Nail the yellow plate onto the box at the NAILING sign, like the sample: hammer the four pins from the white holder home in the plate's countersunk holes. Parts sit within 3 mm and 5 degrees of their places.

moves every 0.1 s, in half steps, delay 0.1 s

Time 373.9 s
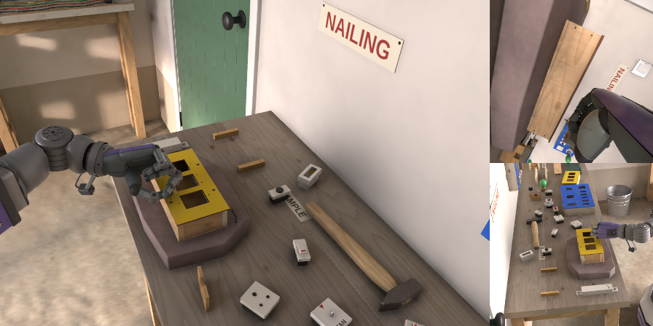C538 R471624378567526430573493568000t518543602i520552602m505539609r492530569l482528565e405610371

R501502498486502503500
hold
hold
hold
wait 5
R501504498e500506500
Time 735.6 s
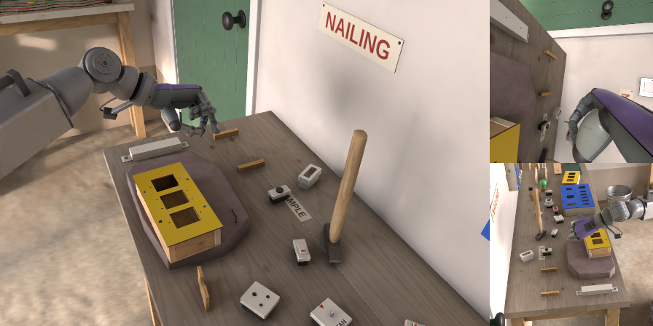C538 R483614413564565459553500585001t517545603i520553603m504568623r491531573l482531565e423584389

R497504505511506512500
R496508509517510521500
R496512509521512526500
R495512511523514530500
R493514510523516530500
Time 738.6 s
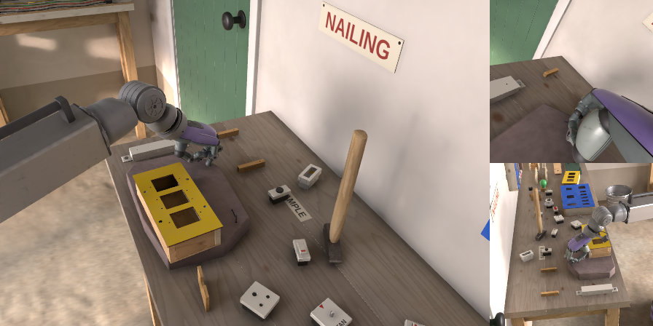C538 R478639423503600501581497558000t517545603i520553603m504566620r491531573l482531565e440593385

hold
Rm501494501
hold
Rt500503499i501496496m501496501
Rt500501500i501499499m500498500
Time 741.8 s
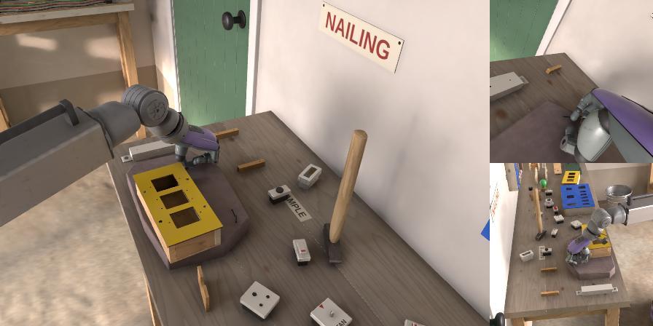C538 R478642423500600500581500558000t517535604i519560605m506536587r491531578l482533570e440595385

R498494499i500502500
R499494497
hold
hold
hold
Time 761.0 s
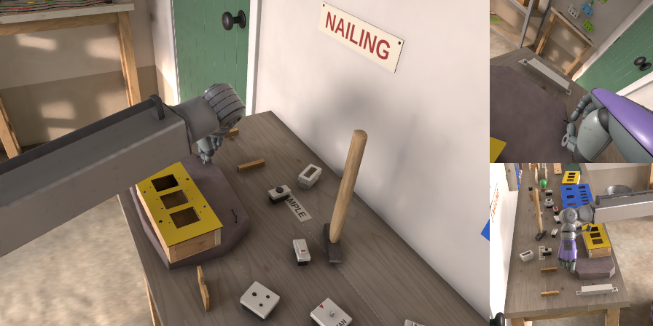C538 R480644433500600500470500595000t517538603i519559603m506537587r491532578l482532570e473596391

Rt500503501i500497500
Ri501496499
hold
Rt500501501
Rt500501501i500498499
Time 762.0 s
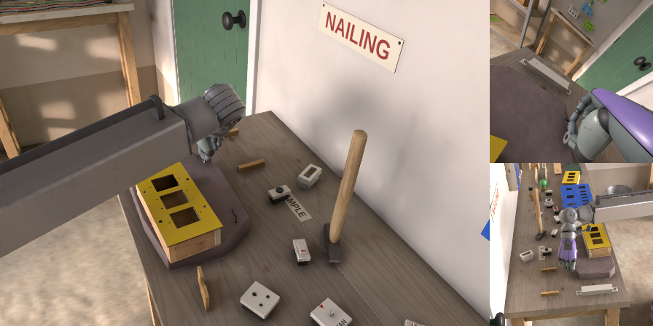C538 R480644433500600500470500595000t517542603i520554603m506537587r491532578l482532570e473596391

hold
Rt500498500
Rt501501499i501496498m500499498r500499497l500500499
Rt501503498i501495497m500498496r500499496l501499496
Ri501495497m500498496r500499496l502499496
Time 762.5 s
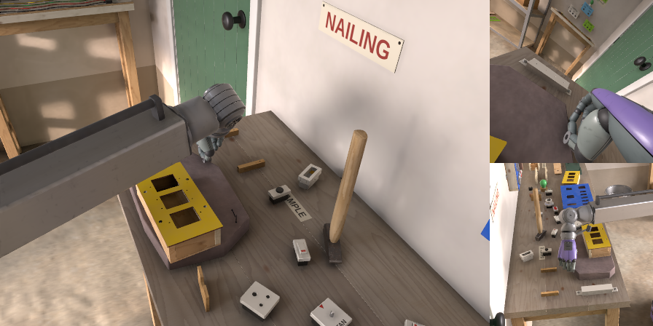C538 R480644433500600500470500595000t517542602i520554603m506536586r491532578l482532570e473596391

Rm500498496r500499496l502500496
Rm500498496r500499496l501500496
Ri501496497m500499496r500499496l501499496
Rm500499496r500499496l501499496
Rm500499496r500499496l501500496
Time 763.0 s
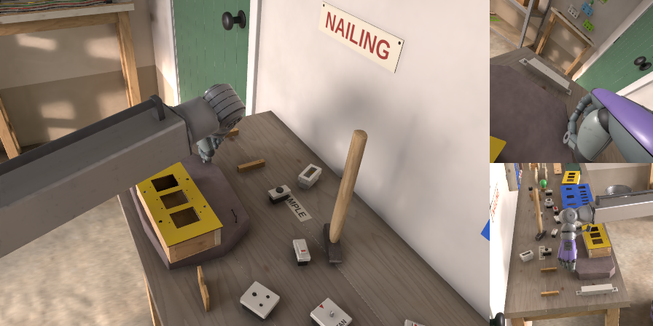C538 R480644433500600500470500595000t517542602i520552602m507533579r492530572l484531562e473596391

Rt501504499m500499496r500499496l500500497
Rm500499496r500499496
Rm500499496r500500496l500500498
Rm500500496r500500496
Rr500500496
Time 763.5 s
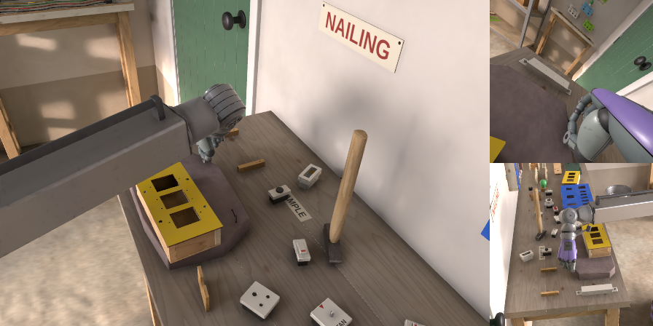C538 R480644433500600500470500595000t518542602i520552602m507532573r492529566l483531557e473596391

Rm500500497
Rm500500498r500500497
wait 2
R498498499
R498496499
R499494497
R498492496
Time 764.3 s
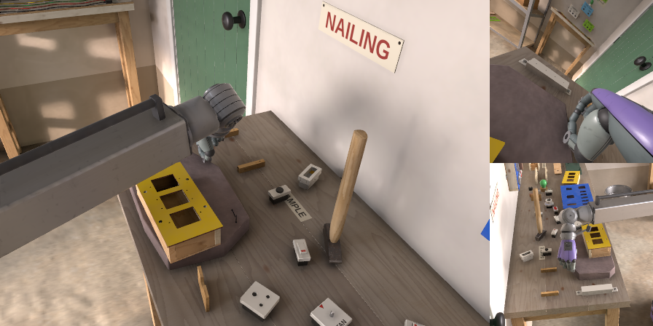C538 R480644433500600500470500595000t518542602i520552602m507532570r492528565l483531556e473596391

R498492496
R499492497
R499492497
R499492497
hold
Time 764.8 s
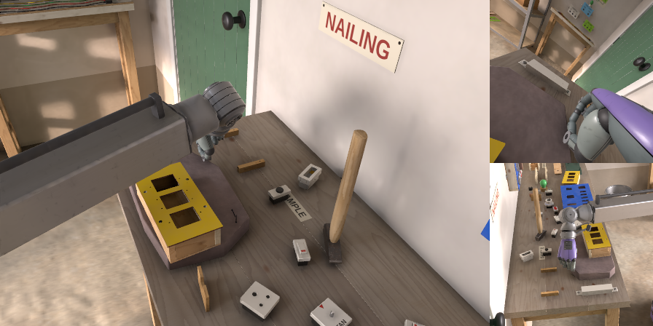C538 R480643433500600500470500595000t518542603i520552601m507532570r492528565l483531556e473595391

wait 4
Rt500501499i500499500m500500501
Rm500501504r500501500l500500504
Rt500500499i500500499m500501506r500501502l500500505
Ri500499499m500501506r500501503l500500506
Rr499500503
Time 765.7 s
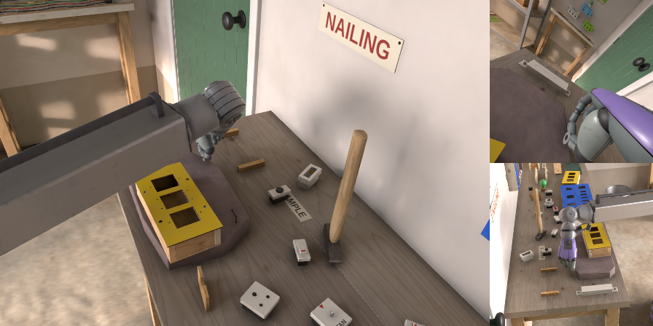C538 R480642433500600500470500595000t517541603i520553602m507533574r492529567l483530559e473594391

Rm500500502l500501504
R499490497500504500500i500499500m500500502r500500501l501500502
R499482497500512500500t500498500i499503501m500501504r500501503l500500502
R498470499500522500500t501495502i499507502m500502507r500501503l500500502
R498460499500532500500i499508502m500502507r500501503l499502508
R502454494501538498500t500497501m499502506r500501503
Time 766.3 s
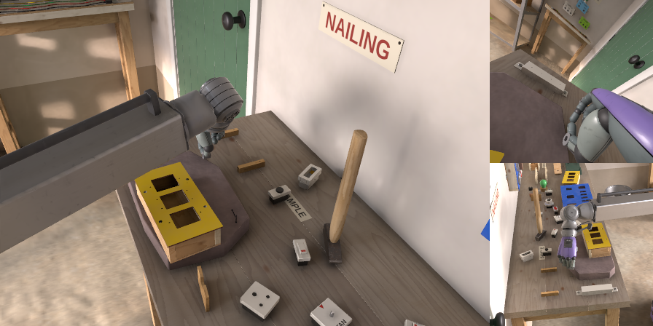C538 R480640433500600500477500597000t517539603i519555603m507534580r492530572l483530563e471592390

R506458487501540498500r500501503
R512466479500540500500r499501503
R520474470500540500500
R524482463500540500500
R526484460501540498500r500500501
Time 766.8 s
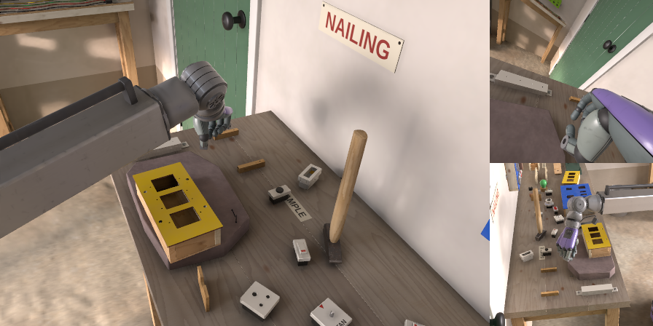C538 R483631430500600500511500599000t517536604i519561604m506536586r491532577l481532570e465585385

R525484459501540498500
R525484459500540500500
R525484459500540500500
R526484460498538499500
R526484460498540499500
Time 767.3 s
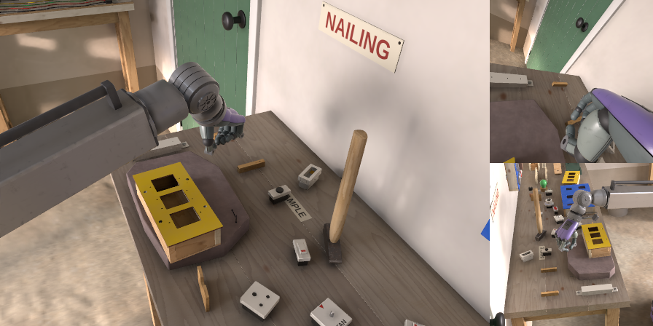C538 R489628420499600500544500590000t517536604i519561604m506536586r491532578l481532570e462582377

R525486459500540500500
R525484459501540498500
R526484457501540498500
R524484463498536499500
R520488470498528499500
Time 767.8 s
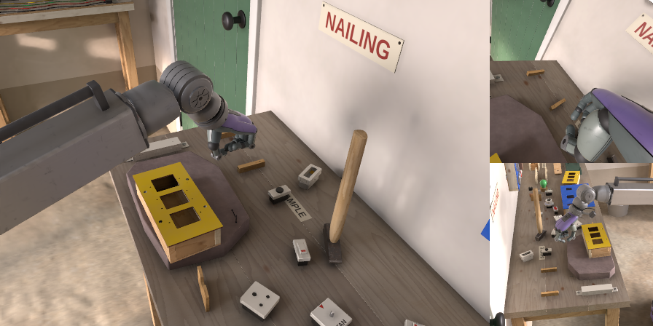C538 R496624410500600501572500570000t517536604i519561604m506536586r491532578l481532570e459579372

R510492481498518499500
R505496489500510500500
R501496496
hold
hold
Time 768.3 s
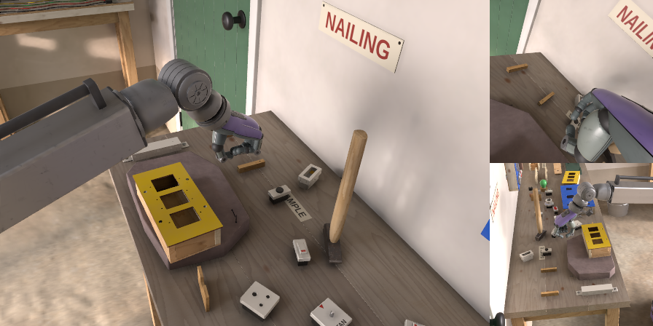C538 R499623406500600500582500558000t517536604i519561604m506536586r491532578l481532570e459578371

hold
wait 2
R499500490500492500500t500503500i500498500
R502502479500482500500t500505500i500496500
R504504469500472500500
R505504463500466500500i500496499
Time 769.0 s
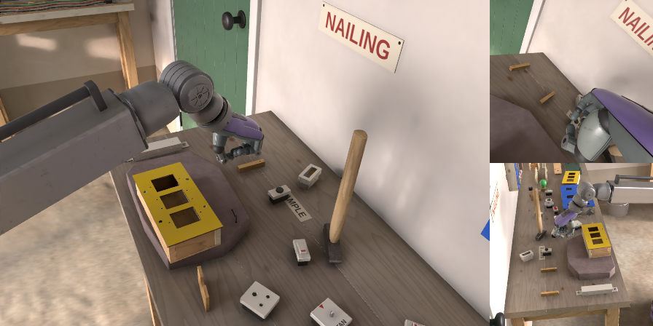C538 R499623405500600500578500562000t517538604i519559604m506536586r491532578l481532570e460578369

R506504458500464500500i501496499
R506506458502462501500t500501500
R506506458502462501500t500501500i500497499
R508506459500462500500t500502500
R506506458500462500500t500503499i500499499
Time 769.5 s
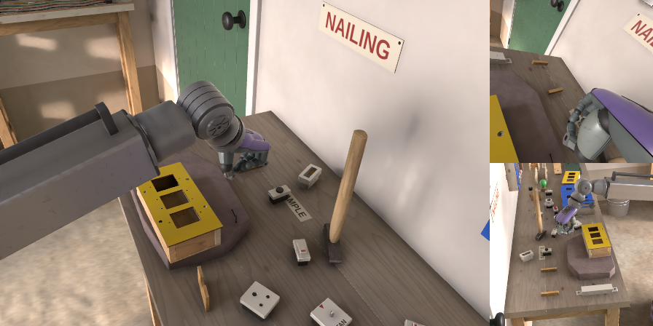C538 R500625396500600500555500583000t517541604i520554603m506536586r491532578l481532570e467580357

R506506458500462500500
R506506458502462501500t500499499i500500499
R505506460500462500500t501499498i501497498m500500498r500499498l501500499
R505510460500462500500m501499496r500499496l502499497
R504514464500462500500t501503498i501495498m501498496l502499496
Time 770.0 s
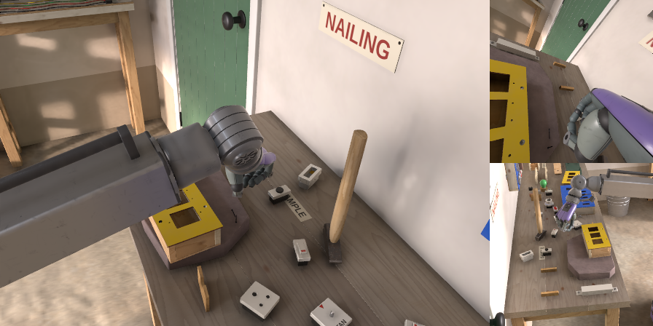C538 R502628386500600500525500597000t517541604i520554602m506536586r491532578l481532570e476582346

R505526474499462502500t501506497i501495497m500498496r500499496l502499496
R503536485499462502500t500502500i500499500m500498496r500499496l502499496
R499542494500468500500m500499496r500499496l501499496
R498540496500474500500m500499496r500499496l501500498
R497530498500484500500i500499499m500500498r500500496l500501499
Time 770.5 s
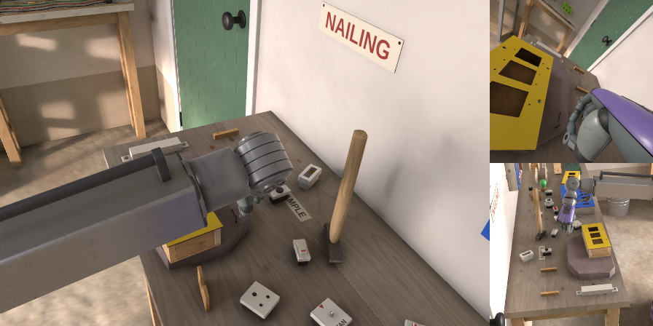C538 R503635381500600500494500600000t518541604i520552602m507533579r492530573l483530564e486588343

R497518498l500501501
R495508497r500500498
R492500497m500500501r500500499
R491498496
R489498498
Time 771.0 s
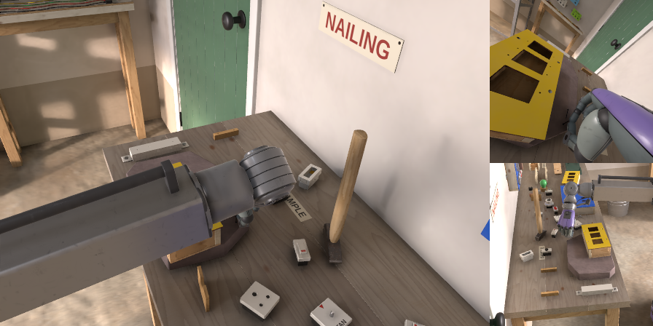C538 R502640381500600500486500599000t518541604i520553602m507533578r492530570l483531562e487593343

R491498496t500501499
R492498497t500503498i500498498
Rt501505497i501496497m500500497r500500496l501500499
R497496498t500500499i500500499m500499496r500499496l501500497
Ri500501500m500500497l501500499
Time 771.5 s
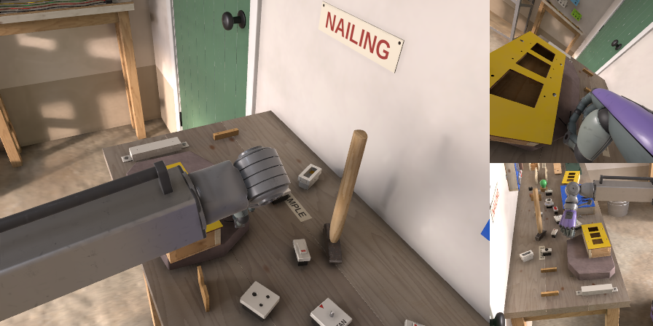C538 R500640380500600500487500599000t517542603i520552601m507533578r492530570l483531562e485593343

Rm500501500r500500499l501500501
R498498499m500501502l500500503
Ri500499500r500500501
Rt501503498i501497498m500500502
Rt501506497i501495497m500499499r500500498l501500500
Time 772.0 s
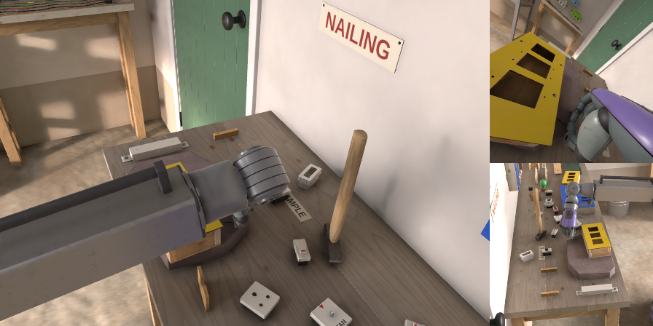C538 R500640380500600500487500599000t517541603i520553601m507534576r492530569l483531562e485593343

Rt501501500i500499500m500499496r500499496l501500497
R501492498i499501501m500499497r500500497l501500498
R503482499t500497501i499504502m500501503r499500503l501500502
R504474501500508500500t500495501i499507503m500502510r499500506l500501509
R508470503500520500500t500494502i499508503m500503511r499502509l499501507
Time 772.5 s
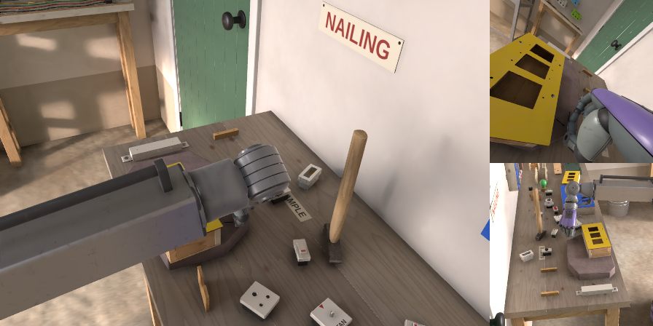C538 R500639381500600500487500599000t518540604i520553602m507533575r492529568l483531560e485592343

R508470503500532500500t500496500i498506501m500503508l499501505
R508470503502538501500r500501503l500502504
R508474503500540500500i499500500r500501502l500501504
R508476503501540498500l500501502
R508478503501536498500l500500502
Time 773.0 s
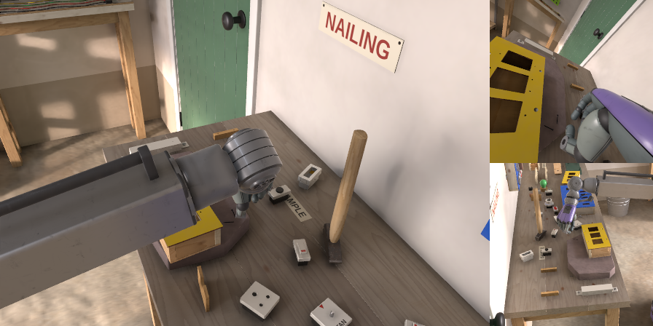C538 R503632382499600500512500599000t518535604i518561604m507536586r491531577l482532569e481586343

R504480501501528498500
R503486499500518500500
R500492500500510500500
hold
hold
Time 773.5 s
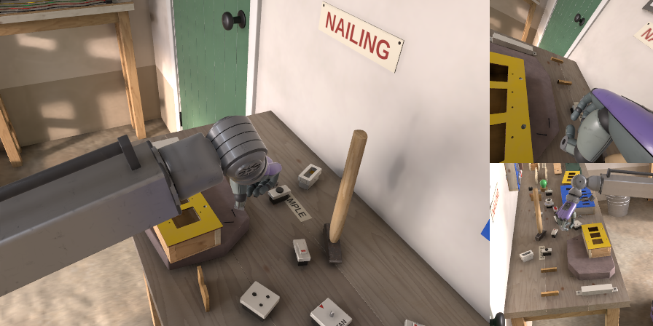C538 R504629382500600500533500594000t518535604i519561604m507536586r491532578l481532571e476583344

hold
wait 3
R497500498500506500500
R496500499500514500500
R493502503500524500500
R492502504500532500500
